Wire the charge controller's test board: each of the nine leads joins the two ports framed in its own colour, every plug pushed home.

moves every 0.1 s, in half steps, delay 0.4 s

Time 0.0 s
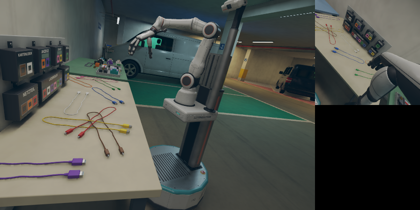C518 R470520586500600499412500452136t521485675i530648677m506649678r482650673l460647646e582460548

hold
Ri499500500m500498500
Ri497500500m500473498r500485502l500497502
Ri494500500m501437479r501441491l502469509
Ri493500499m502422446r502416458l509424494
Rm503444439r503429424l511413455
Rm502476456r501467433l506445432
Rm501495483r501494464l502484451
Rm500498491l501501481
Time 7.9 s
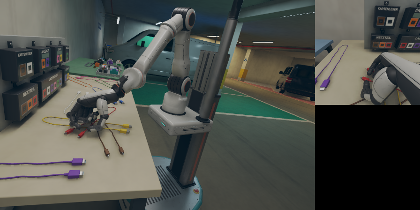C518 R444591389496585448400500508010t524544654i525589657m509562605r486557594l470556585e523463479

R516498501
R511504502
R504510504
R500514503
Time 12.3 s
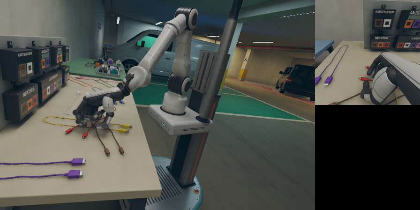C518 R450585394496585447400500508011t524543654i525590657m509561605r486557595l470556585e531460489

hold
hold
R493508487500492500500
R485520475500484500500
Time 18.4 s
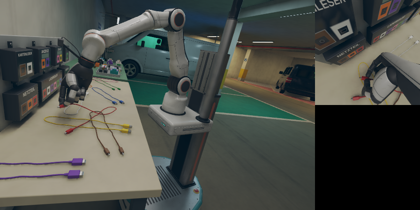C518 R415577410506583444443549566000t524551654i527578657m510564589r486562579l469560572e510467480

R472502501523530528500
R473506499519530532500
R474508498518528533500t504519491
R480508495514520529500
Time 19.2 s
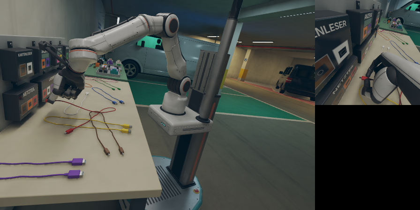C518 R398578416457589484477506597000t524551654i527578657m510564589r486562579l469560572e503478462

Rt502508497i498491495
R501500501i496491494m500500499l501500500
Rt502509496i501491495m500499500
hold
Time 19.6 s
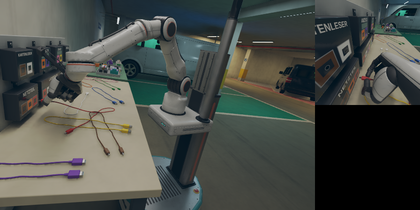C518 R396579415448585490482500598000t526551654i532577657m510564589r486562579l469560572e502481458

hold
R496502504500502497500
R489506509500504497500
R486508512500506497500
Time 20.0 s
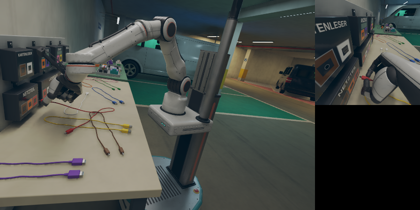C518 R396579415448585490481500598000t526550655i526578657m510564588r486562579l469560571e501481458

R488506510
R489504506501502499500
R490500502
R492498500
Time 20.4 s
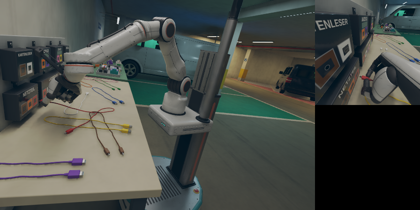C518 R394580416449585491483500599000t526550655i526578657m510564588r486562579l469560571e500482458

R492496500
R492498500
R492498500t502510496m500500501
R492498500t502512495i502489494r499500500
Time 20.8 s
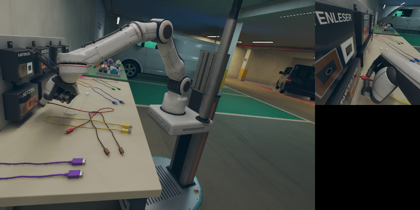C518 R392581417450586493485500599000t526550655i526578657m510564588r486562579l469560571e498484457

Rt503514494i503487493
Rt503516493i503485492
Rt503517492i503483490
Rt503519491i503481489
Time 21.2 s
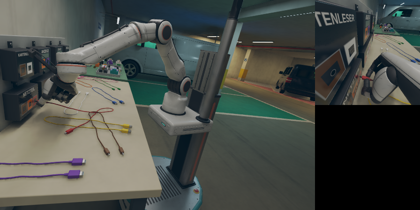C518 R390581416450586493485500599000t525550654i526578657m510564588r486562579l469560571e497485456

hold
Rt503518491i500481488
Ri503481488
Rt505522489i504478486
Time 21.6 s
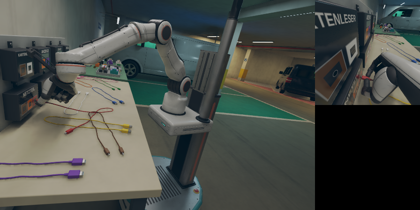C518 R390581416450586493485500599000t526551654i529578657m510564589r485562579l469560572e497485456

R500498500500502500500t506529483i506471479l500499501
R500496500t506531482
R494496500500502500500t506532481i507469478
R490498499499504499500l501500500
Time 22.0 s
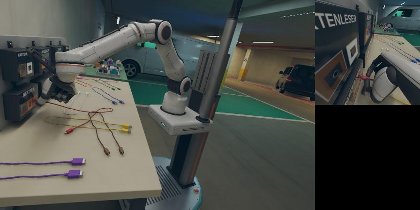C518 R390581416450586493485500599000t525551654i526578657m510564589r485562579l469560572e497485456

R487498496500504500500
R484498493500504500500
R483498492499504501500
R481498494499504501500
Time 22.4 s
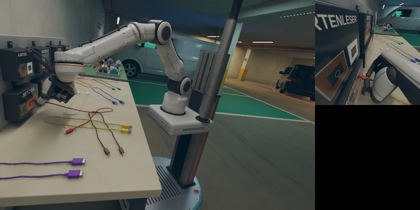C518 R390581416450586494487499599000t524551654i526579657m510564589r485562579l468559572e496486456

Rt506530482i507468477
hold
hold
hold
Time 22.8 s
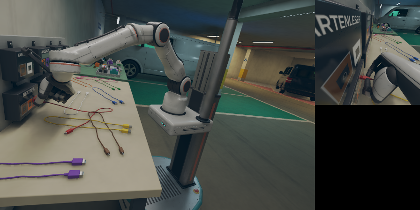C518 R388581415449586495491500600000t523553653i526579658m510564589r485562579l468559572e494489454

R494498500
R500498500t505522488i505475484
R501498501t502508496i502491495
Rt499500500i499500500l500500501
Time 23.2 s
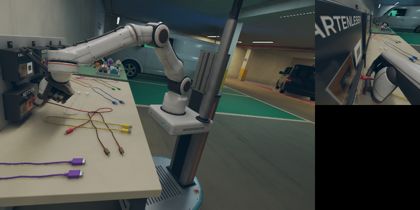C518 R388581415449586496492500600000t522553653i526579658m510564589r485562579l468559572e494489454

Rt499499500i499501500l500500501
Rt500498500i500502500l501500500
Rt500498500i500502500l501500500
Rt501494500i500506499m500499503r500499502l501499501
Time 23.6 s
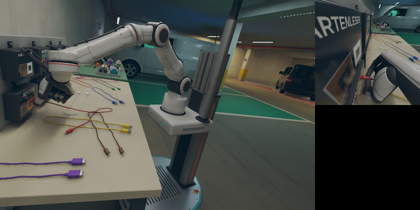C518 R388581415449586496491500600000t522552653i526580658m510564589r485562579l468559572e494488454

Rt502492501i499508499m500499508r500500505l500500504
R501498501t502495501i499506499m500497510r500499506l501499506
Rt502499501i500502499m499498510r501497510l502496506
Rm499500508l502498506
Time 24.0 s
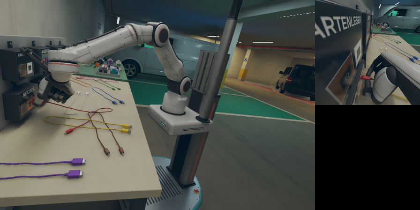C518 R388581415449586496491500600003t522549653i526584658m510564590r485561580l468559573e494489454

R501490499r500499503l501499505
R503480497m500501503r500500503l500501504
R508470497i499499500m500500502
R514468500l501499502
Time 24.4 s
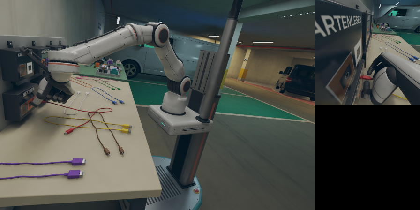C518 R388581415449586496491500600009t524545654i525589657m509561602r486558590l469555580e494489454

R524468503i500499500r500499502l501499501
R534470505501496499500t500497500i500502500
R543476510507482498500
R547482514513464498500
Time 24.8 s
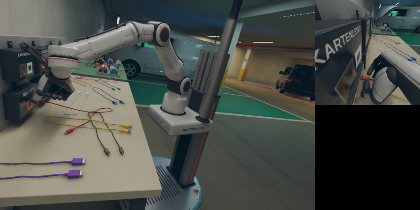C518 R389576414449586495491500600009t524545655i525589657m509562605r486558592l469556584e495488454

R550486514513454498500
R551488515513452498500
R554490515513448498500
R554490512511446497500
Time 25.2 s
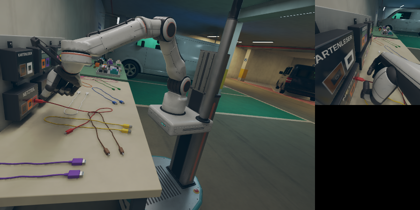C518 R398571415451587492476495597012t524542655i525591657m509562605r486557594l470555585e505478461

R556490514508444497500
R557492515507442498500
R559492517507440498500
R558494514504440498500
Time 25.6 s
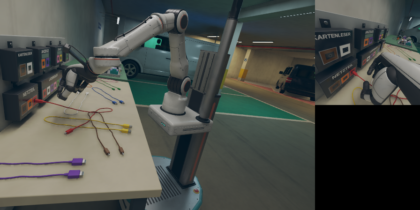C518 R409569417456588483445488582013t524542655i525591657m509562605r486557594l470555585e515469471

R558496514501442499500
R558496511501444499500
R556496511503446500500
R553498511501450499500
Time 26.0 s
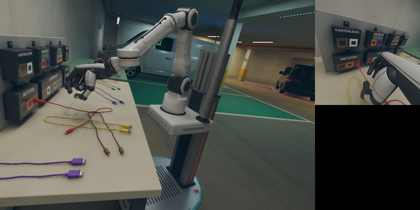C518 R423568419469590469411485543013t524542655i525591657m509562605r486557594l470555585e532459492

R551500510497454497500
R547500508496456496500
R547504508496458493500
R548504507496458493500
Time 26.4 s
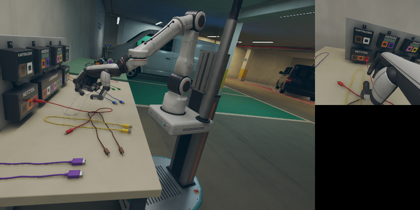C518 R437568421485591461401485503013t524542655i525591657m509562605r486557594l470555585e544459505

R545508507498454493500
R543506504501448496500
R541508503503446494500
R541510503504442493500
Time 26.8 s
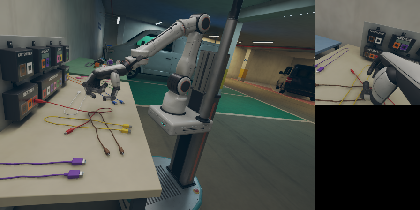C518 R450568422502590456405488471013t524542655i525591657m509562605r486557594l470555585e552459509

R535512503504440490500
R531514499504438490500
R527518498502438489500
R523520496501438487500
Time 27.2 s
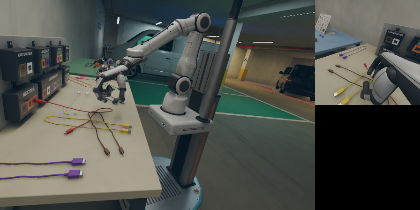C518 R462571422522590463425491435013t524542655i525591657m509562605r486557594l470555585e547459505

R517524497501438487500
R513528495501442487500
R503528494502454489500
R496524496501468493500
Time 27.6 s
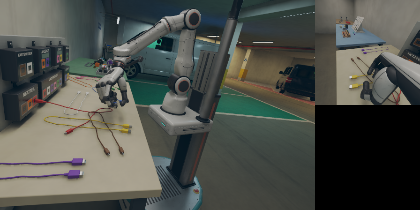C518 R470574423540589478458497409013t524542655i525591657m509562605r486557594l470555585e534459500

R494512497500482494500
R497504500500492497500
hold
hold
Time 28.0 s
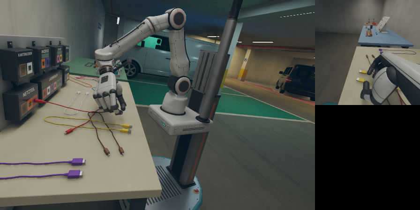C518 R473579423551586499496501400013t524542655i525591657m509562605r486557594l470555585e514463491

R499500501
hold
hold
hold
R521524492
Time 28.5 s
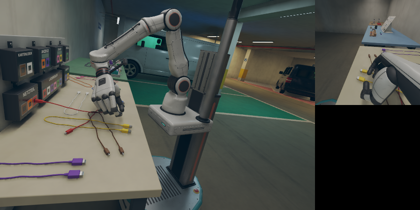C518 R473580423553585502502500400013t524542655i525591657m509562605r486557594l470555585e508466488

R538548483500504500500
R536550485
R521534492
R508520497
R501510501
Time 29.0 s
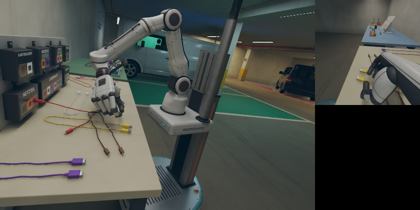C518 R475584422553585502502501400013t524542655i525591657m509562605r486557594l470555585e508466487

R500502508
R502500513
R502500516
R502498516
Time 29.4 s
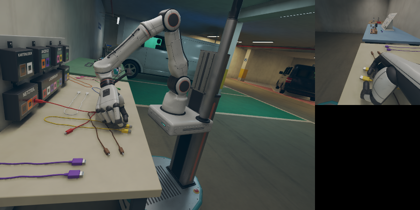C518 R479591420553585501500501400013t524542655i525591657m509562605r486557594l470555585e506467485

R502498516
R500500514
R497506509
R496512504
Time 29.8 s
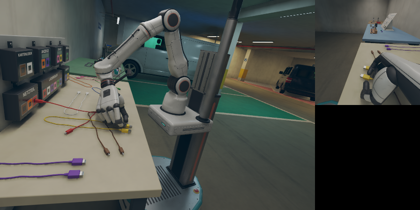C518 R479592422553585500500500400013t524542655i525591657m509562605r486557594l470555585e507467486

R499516501
R500514500
R501510501
Rt499506501i500496501
